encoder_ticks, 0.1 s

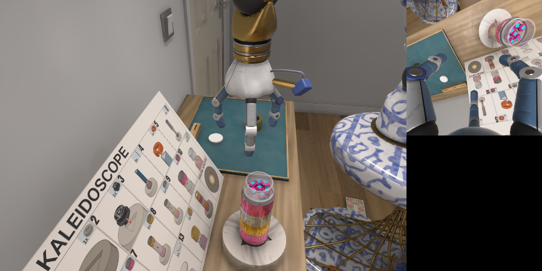R joints -47 27 13 76 -6 77 -1, 343 424 1053, 0 1 -100, 47 88 1, 104, tips 0 -63 147, 51 30 147, -50 28 147. Torso joints 499. Base. Camera 158 806 1364, 49 -63 -61, -81 -58 -5
1511,2360,2200,2915,1979,2921,2031,104,0,-63,147,51,30,147,-50,28,147,499,0,0,2048

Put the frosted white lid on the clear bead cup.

1567,2353,2177,2961,1990,2880,2019,86,0,-55,147,42,24,147,-40,22,147,499,0,0,2048
